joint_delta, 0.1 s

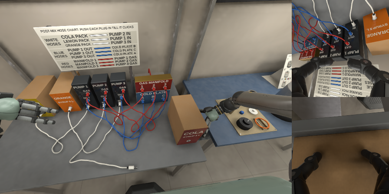R joints 75 62 -119 67 -33 58 -70, 487 -373 58, -1 78 -63, -100 0 1, 78, tips 0 -47 145, 23 102 129, 0 49 146, -23 101 131. L joints 119 100 -108 122 -60 9 -7, 491 387 334, 54 -38 -75, 58 82 0, 25, tips 0 22 129, 23 -102 129, 0 -21 131, -23 -103 129. Torso joints 813. Base. Camera 131 -16 738, 66 -8 -74, -13 -99 0

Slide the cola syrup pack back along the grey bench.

R486496530544513459527497t500499500i500500500m500495503r500499501 L500501500499500501499499t500501500i500500500m500500500r500500500 B500500500
